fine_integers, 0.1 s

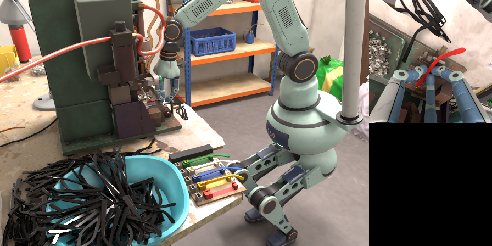R 493 -103 89, 14 -3 -99, 3 100 -3, 9, tips 0 -16 148, 9 5 147, -10 6 146. Base. Camera 848 926 593, -34 -80 -49, -92 40 -3
49345,-10302,8929,433,30005,-495,875,0,-1598,14796,859,504,14655,-971,557,14635,0,0,0

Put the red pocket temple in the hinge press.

49732,-10240,8389,497,29983,-830,551,0,-1317,14682,865,250,14597,-991,415,14652,-8,6,0
